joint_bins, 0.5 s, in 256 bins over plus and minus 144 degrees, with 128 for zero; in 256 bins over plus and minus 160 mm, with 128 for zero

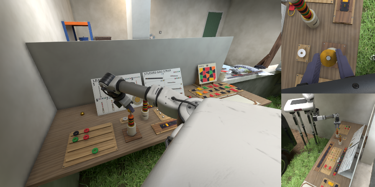R joints 93 111 -87 100 -96 98 106, 597 -429 995, -9 -46 -88, -98 18 1, 31. Torso joints 576. Base. Head -51 30. Camera 227 -70 1393, 55 -67 -50, -77 -63 0

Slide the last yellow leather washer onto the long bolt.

128 126 125 130 126 126 130 102 128 128 128 128 128 128
